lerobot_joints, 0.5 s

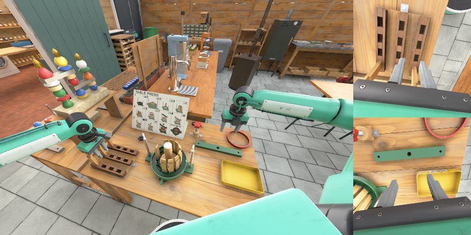R joints 101 74 -107 118 -90 83 -112, 482 -390 222, 0 0 -100, -41 -91 0, 60. L joints 79 55 -90 110 82 -84 -64, 541 268 162, 0 -1 -100, -86 50 -1, 30. Torso joints 677. Base. Camera 136 -20 694, 72 -17 -67, -23 -97 0
{"right_j1.pos": 101.3, "right_j2.pos": 73.9, "right_j3.pos": -107.0, "right_j4.pos": 118.0, "right_j5.pos": -90.3, "right_j6.pos": 83.1, "right_j7.pos": -112.3, "right_grip.pos": 55, "left_j1.pos": 79.4, "left_j2.pos": 54.5, "left_j3.pos": -89.6, "left_j4.pos": 110.0, "left_j5.pos": 81.6, "left_j6.pos": -83.7, "left_j7.pos": -64.4, "left_grip.pos": 27, "t1.pos": 676.6, "forward.pos": 0.0, "left.pos": 0.0, "turn_left.pos": 0.0}

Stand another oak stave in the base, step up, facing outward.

{"right_j1.pos": 101.3, "right_j2.pos": 73.8, "right_j3.pos": -106.9, "right_j4.pos": 118.0, "right_j5.pos": -90.2, "right_j6.pos": 83.1, "right_j7.pos": -112.4, "right_grip.pos": 55, "left_j1.pos": 80.0, "left_j2.pos": 61.0, "left_j3.pos": -90.0, "left_j4.pos": 103.1, "left_j5.pos": 83.1, "left_j6.pos": -81.9, "left_j7.pos": -77.7, "left_grip.pos": 28, "t1.pos": 676.0, "forward.pos": 0.1, "left.pos": -0.2, "turn_left.pos": 0.0}
